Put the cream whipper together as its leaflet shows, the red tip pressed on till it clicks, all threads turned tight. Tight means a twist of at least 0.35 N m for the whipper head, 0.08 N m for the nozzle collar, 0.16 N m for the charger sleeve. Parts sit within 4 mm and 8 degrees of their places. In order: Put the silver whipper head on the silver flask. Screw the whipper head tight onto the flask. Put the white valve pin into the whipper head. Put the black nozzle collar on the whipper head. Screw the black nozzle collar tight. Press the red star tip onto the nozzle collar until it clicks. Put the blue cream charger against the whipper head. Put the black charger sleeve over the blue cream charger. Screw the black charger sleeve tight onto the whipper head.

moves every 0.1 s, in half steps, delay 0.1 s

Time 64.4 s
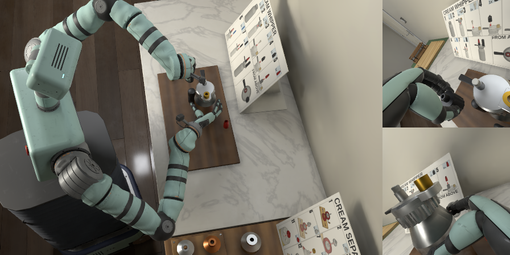C562 R504835453492524597600500508081t513489603i518590604m504590606e467835338 L492804463500600500482500402019t513477604i520445605m505446605e428742483

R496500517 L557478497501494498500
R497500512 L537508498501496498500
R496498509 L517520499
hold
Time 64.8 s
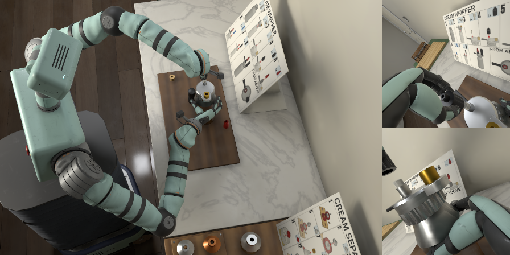C562 R504836457492524597600500508081t513489603i518590604m504590606e467837342 L503801462499600499487499401019t513477604i520445605m505446605e433748474

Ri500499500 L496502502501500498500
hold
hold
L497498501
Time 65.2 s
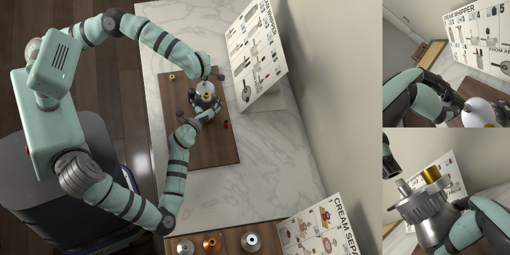C562 R504836457492524597600500508081t513489603i518589604m504590606e467837342 L503802462500600500487500401019t513477604i520445605m505446605e434749473

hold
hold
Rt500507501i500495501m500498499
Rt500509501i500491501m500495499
